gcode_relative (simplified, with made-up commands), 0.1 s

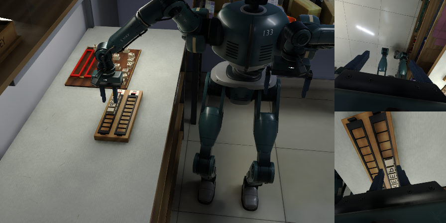R 334 -519 910, 1 -1 -100, 6 -100 1, 36. L 398 122 1069, 0 0 -100, 0 -100 0, 110. Base. Camera 1467 -58 1790, -77 -16 -62, -19 98 -1

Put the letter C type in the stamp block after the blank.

T1 G91 G1 X-23.6 Y-5.3 Z2.9 A-0.1 B-0.1 C-0.4 S35.6
